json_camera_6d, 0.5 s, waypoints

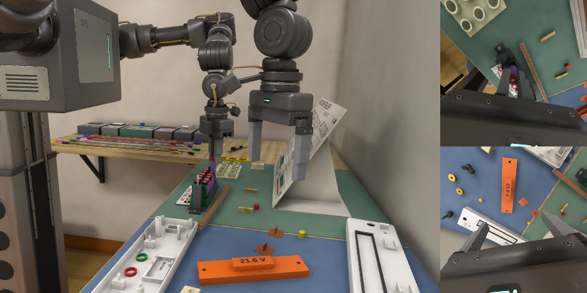R 93 28 528, -3 97 22, -47 -21 86, 110. L -14 35 899, -3 97 23, 57 21 -80, 16. Camera 337, 3 -97 -23
{"right": {"position": [0.093, 0.028, 0.528], "rotation": [-0.883, 0.080, -0.463, -0.469, -0.208, 0.858], "gripper": 0.110}, "left": {"position": [-0.014, 0.035, 0.899], "rotation": [0.824, -0.103, 0.557, 0.565, 0.207, -0.799], "gripper": 0.016}}

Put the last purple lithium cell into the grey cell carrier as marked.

{"right": {"position": [0.093, 0.028, 0.528], "rotation": [-0.883, 0.080, -0.463, -0.469, -0.208, 0.858], "gripper": 0.110}, "left": {"position": [-0.015, 0.042, 0.901], "rotation": [0.824, -0.105, 0.557, 0.566, 0.205, -0.799], "gripper": 0.010}}
